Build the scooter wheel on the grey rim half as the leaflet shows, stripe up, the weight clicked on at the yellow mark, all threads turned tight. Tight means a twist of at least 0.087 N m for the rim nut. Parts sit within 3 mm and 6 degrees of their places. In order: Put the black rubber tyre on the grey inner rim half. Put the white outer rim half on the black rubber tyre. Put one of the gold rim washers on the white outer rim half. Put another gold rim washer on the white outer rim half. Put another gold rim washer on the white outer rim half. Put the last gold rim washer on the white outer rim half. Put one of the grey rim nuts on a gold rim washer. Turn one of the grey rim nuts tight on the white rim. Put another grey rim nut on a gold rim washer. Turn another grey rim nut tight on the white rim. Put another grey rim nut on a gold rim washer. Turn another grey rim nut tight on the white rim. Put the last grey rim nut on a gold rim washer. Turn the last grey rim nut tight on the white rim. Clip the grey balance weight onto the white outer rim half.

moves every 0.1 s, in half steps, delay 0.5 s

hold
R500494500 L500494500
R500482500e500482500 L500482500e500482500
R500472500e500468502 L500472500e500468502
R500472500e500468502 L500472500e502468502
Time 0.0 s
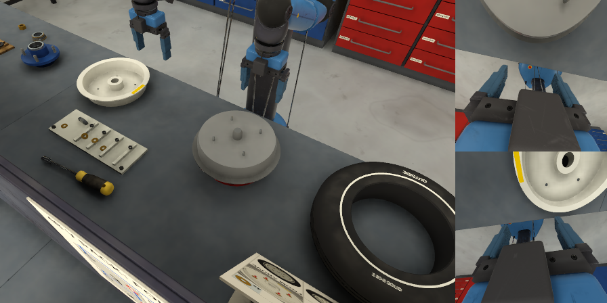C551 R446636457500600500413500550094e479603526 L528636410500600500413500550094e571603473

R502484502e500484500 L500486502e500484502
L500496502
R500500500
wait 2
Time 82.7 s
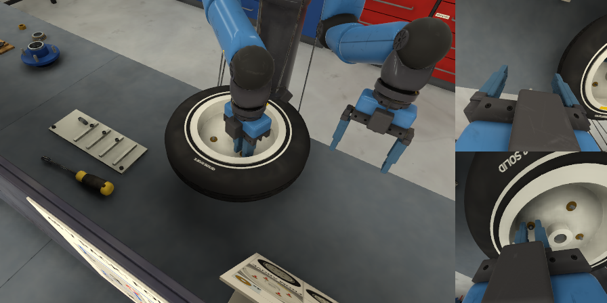C551 R514638358500600500422500563018e495571435 L570620341487597479415500553094e573597426

R500500502500386498500
R500500500498384500500
R500500500498384500500
R500500500500386500500
R500500500500386500500
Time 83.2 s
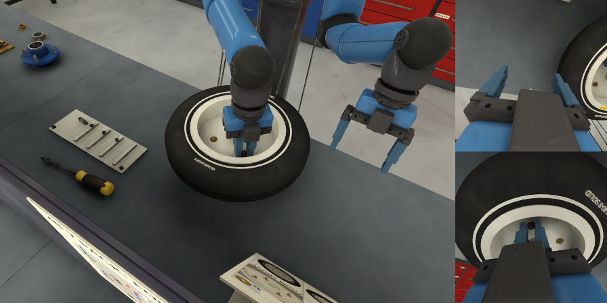C551 R514637358500600500405500470018e495571435 L570620341487597479415500553094e573597426

R500498500500384500500
R500500500500384500500
R500500500498386500500
R500500502498386500500
R500500502500394500482
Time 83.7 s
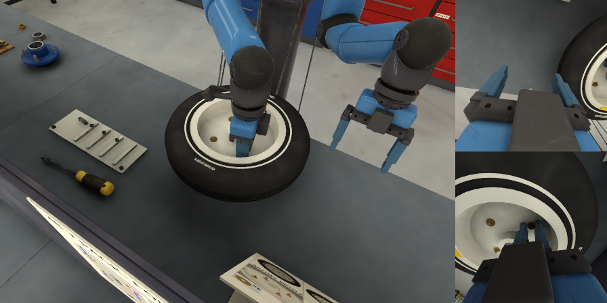C551 R514638358500600500482500402018e495571435 L570620341487597479415500553094e573597426

R500498500500434500500
R500498500500476500500
hold
hold
hold
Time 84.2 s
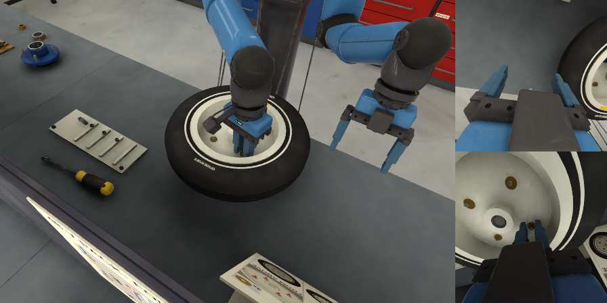C551 R514638358500600500584500446018e495571435 L570620341487597479415500553094e573597426

R500500500500508500500
R500500500500548500500
R500500500500592500500
R498500500500612500500
R498500500500614500500
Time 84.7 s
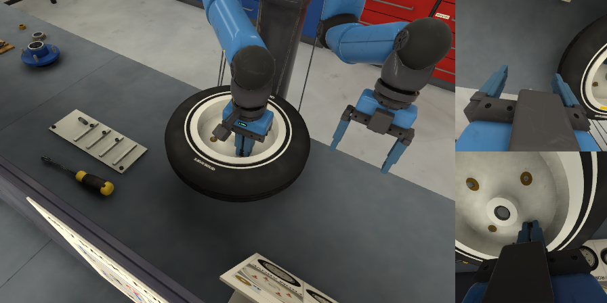C551 R514638358500600500589500455009e495571435 L570620341487597479415500553094e573597426

R498500500500614500500
R498500500500616500500
R498500502502616500500
R498500502502614500500
R498500502502614500500
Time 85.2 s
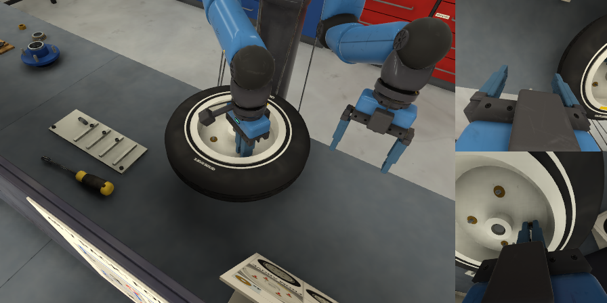C551 R514638358500600500531500405009e495571435 L570620341487597479415500553094e573597426

R500500502500616502500
R500500502500616502500
R500500502502614500500
R500500502502614500500
R500500502500616500500
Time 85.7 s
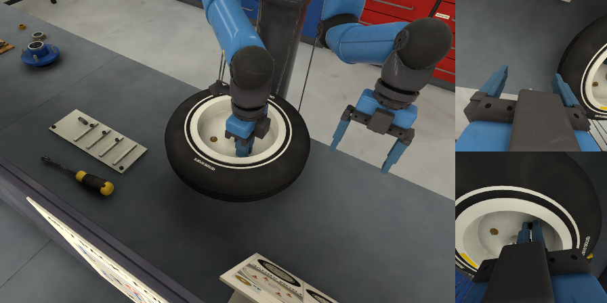C551 R514638358501600500438501421009e495571435 L570620341487597479415500553094e573597426

R500500502500616500500
R500500502500614500500
R500500502500614500500
R500500502500616500500
R500500502500616500500
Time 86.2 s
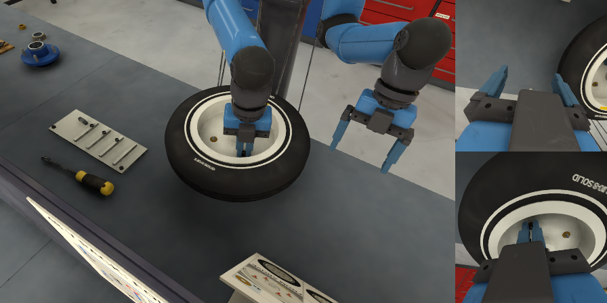C551 R514638358500600500402500519009e496571435 L570620341487597479415500553094e573597426

R500500502500614500500
R500500502500614500500
R500500502500616500500
R500500502500616500500
R500500500500606500500
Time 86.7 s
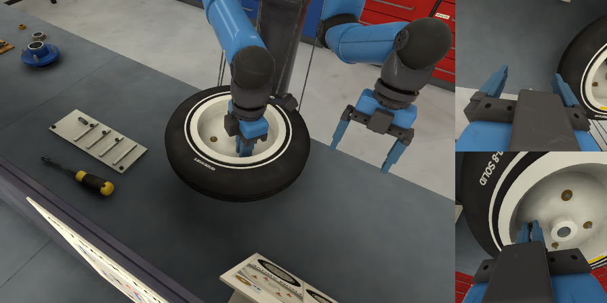C551 R514638358500600500483500598009e495571435 L570620341487597479415500553094e573597426

R500500500500566500500
R500500500500524500500
hold
hold
R500500500500500500510
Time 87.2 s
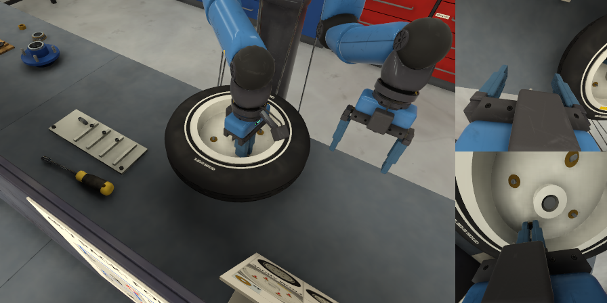C551 R514638358500600500571500570009e495571435 L570620341487597479415500553094e573597426

R500500500500500500509
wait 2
R500500500500492500500
R500498500500452500500
R500498502500408500500
R500500502500388498500
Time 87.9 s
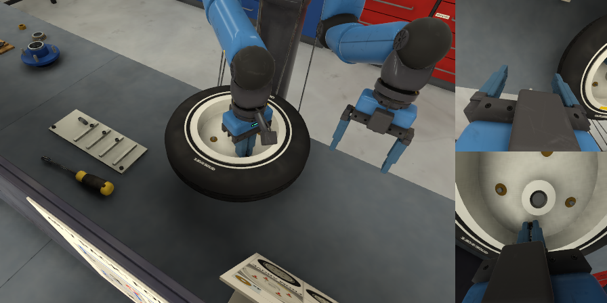C551 R514638358500600500584500554009e496571435 L570620342487597479415500553094e573597426

R500500500500386498500
R500498500500386500500
R500498500500386500500
R500500500500384500500
R500500500500384500500
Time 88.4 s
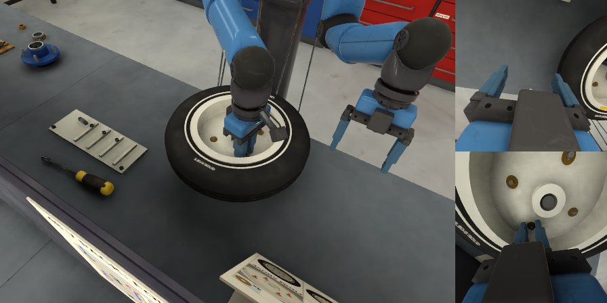C551 R514638358500600500559500581018e495571435 L570620341487597479415500553094e573597426

R500500502500386500500
R500500500500386498500
R500500500500384498500
R500498500498384500500
R500500502498386500500
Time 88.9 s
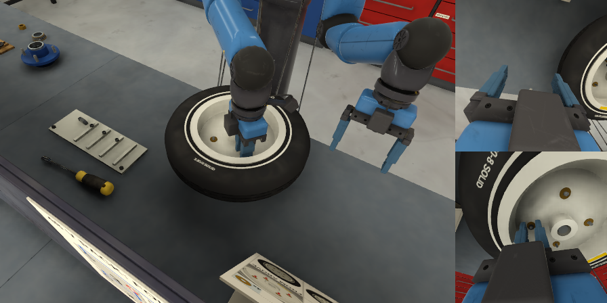C551 R514638358500600500446500584018e496571435 L570620341487597479415500553094e573597426

R500500502500386500500
R500498500500384500500
R500498500500384500500
R500500500500386500500
R500500500500386500500
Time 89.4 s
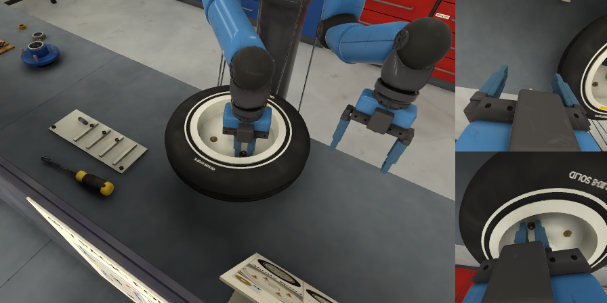C551 R514638358500600500400500491018e495572435 L570620341487597479415500553094e573597426

R500500500498384500500
R500500500498384500500
R500500502500386500500
R500498500500386500500
R500498500500384500500
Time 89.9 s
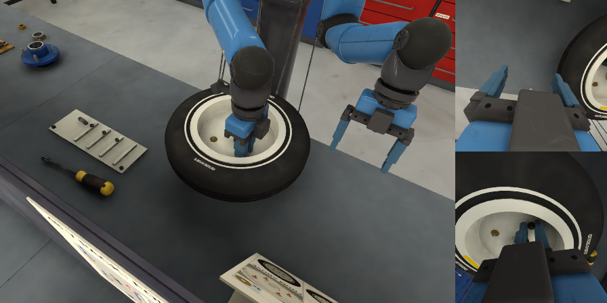C551 R514638358500600501461501408018e495571435 L570620341487597479415500553094e573597426

R500500500500392500482
R500500500500434500500
R500500500500476500500
hold
hold
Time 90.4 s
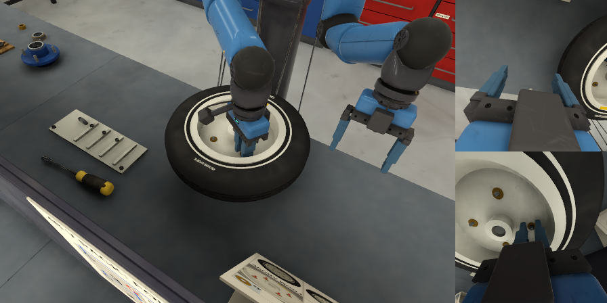C551 R514638358500600500555500417018e495571435 L570620341487597479415500553094e573597426

hold
R500498502500508500500
R500498502500550500500
R500498502500592500500
R500498502500612500500
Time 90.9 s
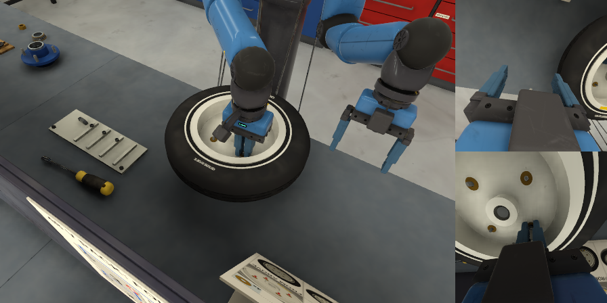C551 R514638358500600501589500455010e496571435 L570620341487597479415500553094e573597426

R500498502500614500500
R500500502500614500500
R500500502502616500500
R500500502502616500500
R500500502502616500500
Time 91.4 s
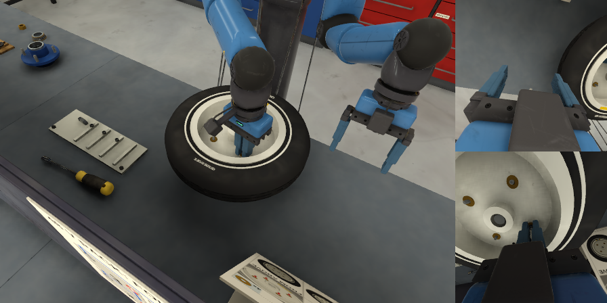C551 R514638358500600500568500426009e495571435 L570620341487597479415500553094e573597426

R500500502500614500500
R500500502500614500500
R500500502502614500500
R500500502502616500500
R500500502500616500500
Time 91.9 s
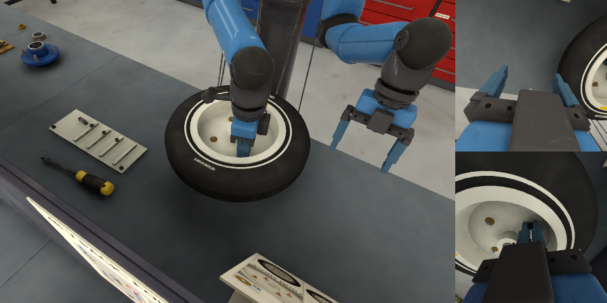C551 R514638358500600500456500410009e495571435 L570620341487597479415500553094e573597426

R500500502500616500500
R500500502502614500500
R500500502502614500500
R500500502500616500500
R500500502500616500500
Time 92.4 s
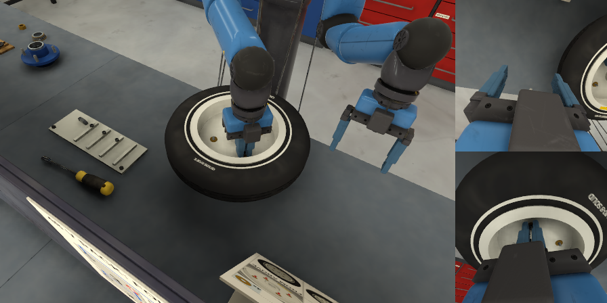C551 R514638358500600500400500498009e495571435 L570620341487597479415500553094e573597426

R500500502502614500500
R500500502502614500500
R500500502500616500500
R500500502500616500500
R500500502500616500500
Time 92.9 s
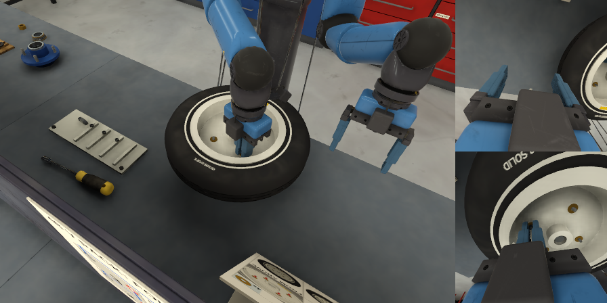C551 R514638358500600500452500588009e495571435 L570620341487597479415500553094e573597426

R500500502502606500500
R500500502502566500500
hold
hold
R500500502500500500500
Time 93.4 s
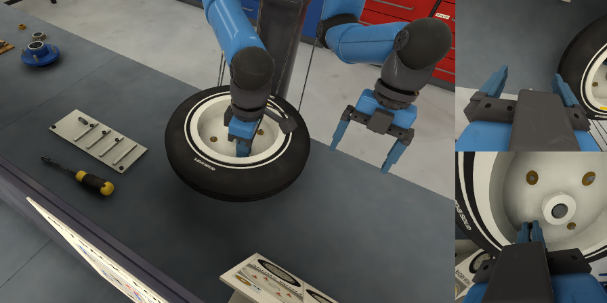C551 R514638358501600500546500589009e495571435 L570620341487597479415500553094e573597426

hold
R500500502500500500510
R500500502500500500509
hold
hold
R500498500500492500500
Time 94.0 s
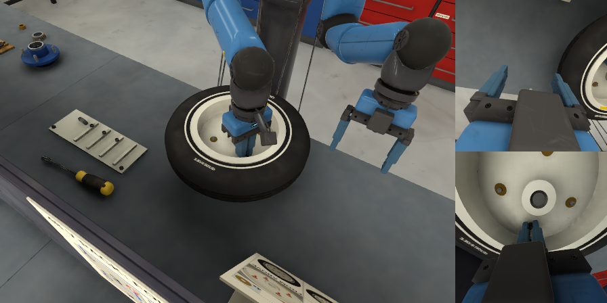C551 R514638358500600500584500555009e495571435 L570620341487597479415500553094e573597426

R500498498500452500500
R500498498500408500500
R500500500500388500500
R500500500500386500500
R500500500500386500500
R500498500500384500500
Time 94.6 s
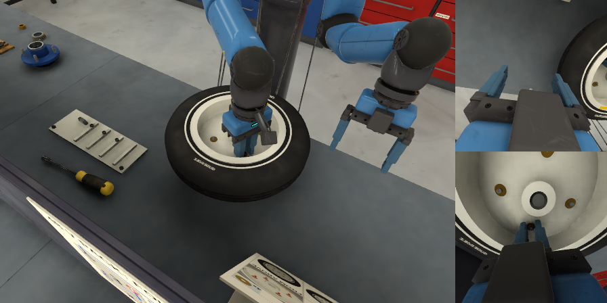C551 R514638358500600500580500560018e495571435 L570620342487597479415500553094e573597426

R500500502500384498500
R500500500500384498500
R498500500500386500500
R500498500500386500500
R500500502500384500500
